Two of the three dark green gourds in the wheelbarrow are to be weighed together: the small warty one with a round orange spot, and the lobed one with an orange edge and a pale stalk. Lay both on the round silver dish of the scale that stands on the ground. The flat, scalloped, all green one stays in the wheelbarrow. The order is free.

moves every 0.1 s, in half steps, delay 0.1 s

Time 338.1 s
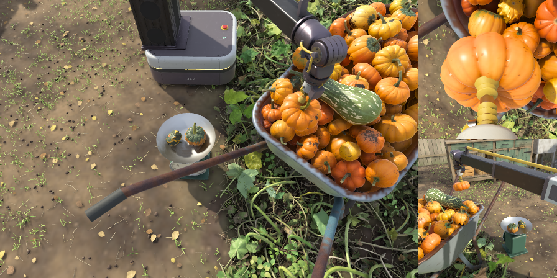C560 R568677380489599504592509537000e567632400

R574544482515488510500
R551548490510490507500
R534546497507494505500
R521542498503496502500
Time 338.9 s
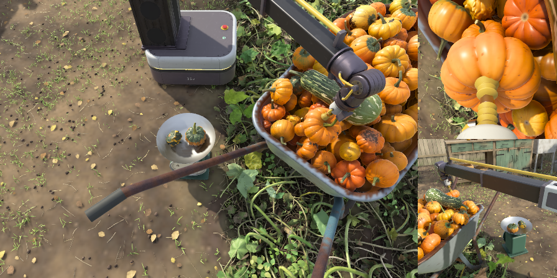C560 R584693377478596514587513547000e584647392

R503506500
R503502500
hold
hold
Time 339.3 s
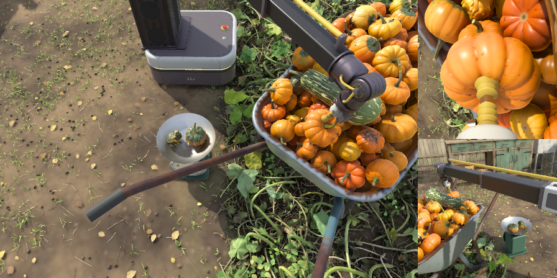C560 R585695376478596515587513548000e585649392

R500498500500500500530
R500496500
R499486502
R498472503
R497454505
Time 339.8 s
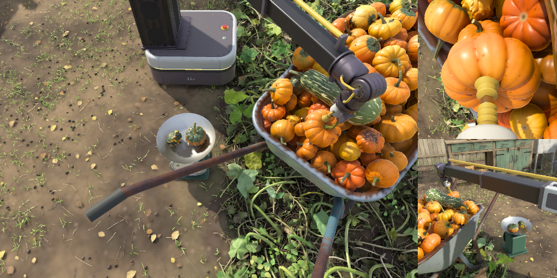C560 R585693377477596515587513548040e584646392

R491442509498500499500
R476430517493504495500
R457426523486508492500
R434434531479510488500
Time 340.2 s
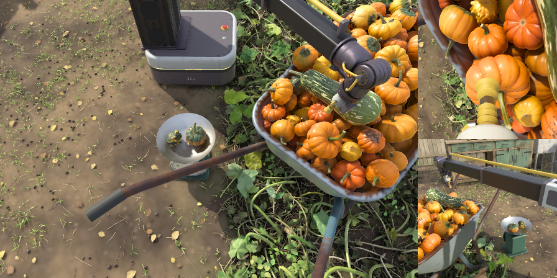C560 R581680379480597513588512546040e579634397

R416446538473514483500
R407464541470516481500
R404474545468516482500
R397488544470514484500
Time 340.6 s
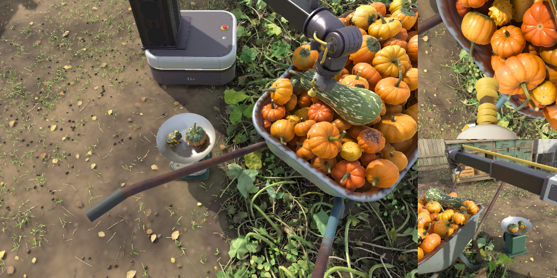C560 R564670387492599494593510535040e556625415

R396498546473512483500
R394504545474514484500
R395508548474514484500
R396512546473514486500
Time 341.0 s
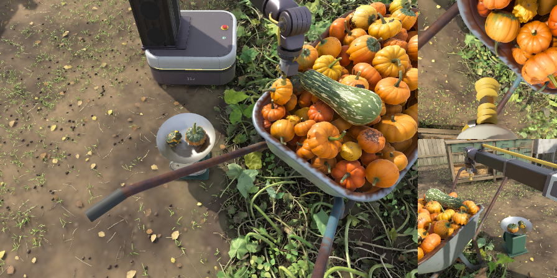C560 R543670397501597475597505524040e531627435

R397512544473512486500
R407512541478512487500
R420510536479510488500
R437508526484508491500
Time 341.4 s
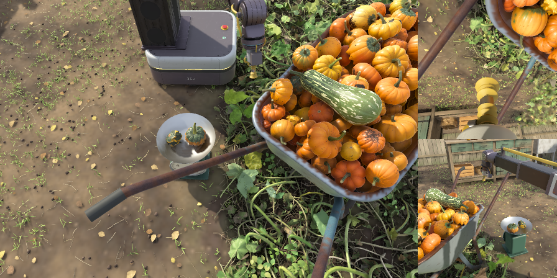C560 R522673406508591458599498515040e511633452

R452506520487506493500
R473504510
hold
R500500500
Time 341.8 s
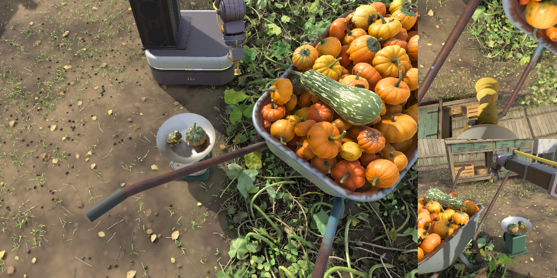C560 R514674410510587451599495512040e504635458

hold
hold
hold
hold
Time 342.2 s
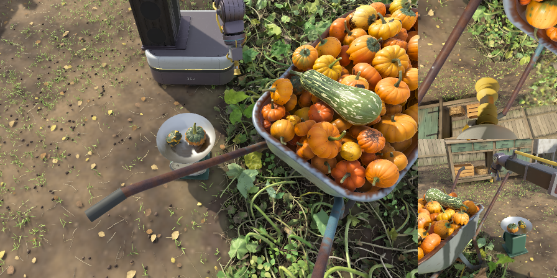C560 R514674410510587451599495512040e505635458

hold
hold
hold
hold
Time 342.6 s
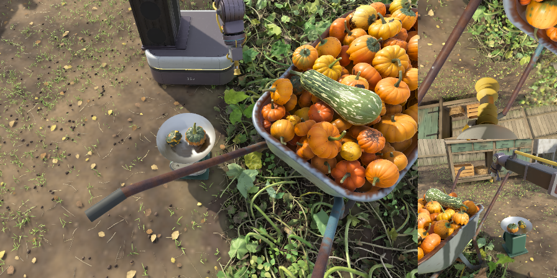C560 R514674410510587451599495512040e505635458

done
